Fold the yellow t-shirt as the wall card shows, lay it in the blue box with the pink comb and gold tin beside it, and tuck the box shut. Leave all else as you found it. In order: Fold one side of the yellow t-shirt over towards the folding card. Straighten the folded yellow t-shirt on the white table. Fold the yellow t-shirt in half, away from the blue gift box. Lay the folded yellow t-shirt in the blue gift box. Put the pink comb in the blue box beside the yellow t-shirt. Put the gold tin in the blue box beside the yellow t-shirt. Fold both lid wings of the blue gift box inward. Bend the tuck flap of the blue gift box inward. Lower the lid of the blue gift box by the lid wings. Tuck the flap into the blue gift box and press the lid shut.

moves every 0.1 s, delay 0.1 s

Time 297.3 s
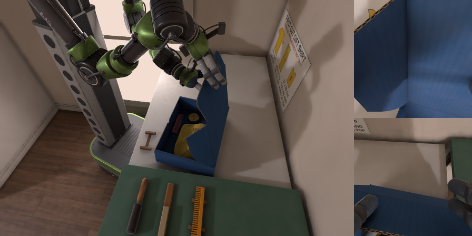C550 R531593374559580488495489401076t500452646i512546647m488546647e435599392 L539629404595529492491500400123t500571645i512432647m488431647e448611504

R511496497498502498500 L501496501
R516494495498503497500 L502491501499500500500
R518492495498503496500 L502484500499501499500t500498500
R521491494498503495500t500500499 L503479500499502498500
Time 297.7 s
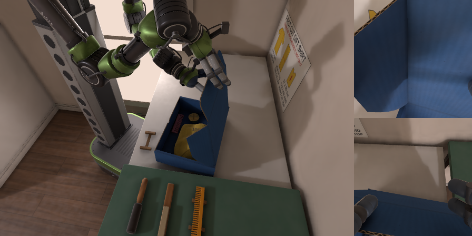C550 R534592373560579487493489401076t500452646i512546647m488546647e437598391 L539628404595529492491500400123t500570646i512431647m488431647e448611503

R522490494498504495500 L504476499500503497500
R522489494498504495500t500500499 L506474499500504497500t500501500
R522489494498504495500 L508474498500504497500t500502500
R521490494498504495500 L511475497499504497500i500499500
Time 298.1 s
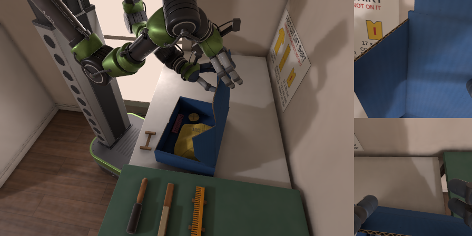C550 R543588371564575482487487402076t500452645i512546647m488546647e441595391 L542620404596526488487500401122t500569646i512431647m488431647e448611503

R519490494498504495500 L513476496499504497500
R517492494499503496500t500500501 L514478495499504497500
R513493495499502497500 L515480495500504497500
R508495498 L515483495500503497500
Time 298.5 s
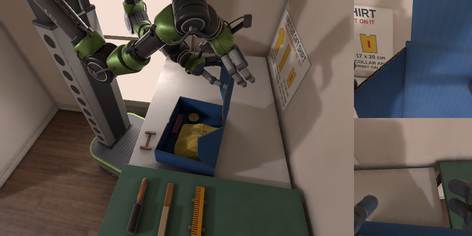C550 R549586369566572478483487402076t500452645i512546647m488546647e444593390 L546613402596523484483500401124t500571646i512430647m488431647e450611502

L513486496500502498500
hold
L503496500
hold
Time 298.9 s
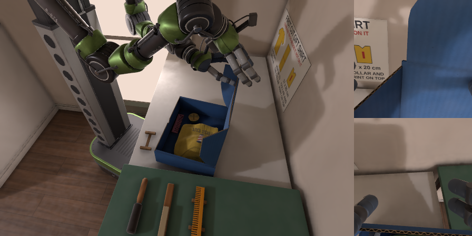C550 R551585368567571478482486403076t500452646i512546647m488546647e445592390 L550608401596521481480500402124t500571646i512430647m488431647e452610499

hold
hold
R495500502 L499500501
R491501503i500501500m500501500 L499501501
R487502504
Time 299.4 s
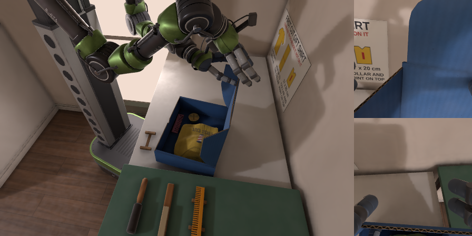C550 R551585368567571478482486403076t500452646i512546647m488546647e444593390 L550608401596521481480500402124t500571646i512430647m488431647e452610499

R486502505 L499502501m500499500
R487503505
R487504505 L499502501
R487506504t500499500 L500503501500500500500
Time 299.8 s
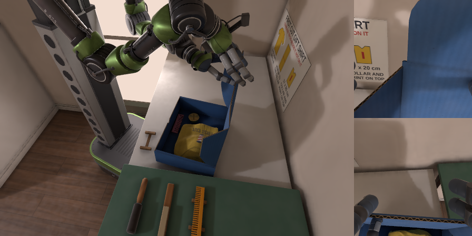C550 R547586370567571478482486403076t500453646i512547647m488546647e441595391 L550608401596521481480500402124t500571646i512430647m488430647e452610500

R487508504500500500500t500498499i500501500m500501500 Lt500501500i500499500
R488510504 L501503500
R488511504 L501503500
R489513503t500497500 L501503500
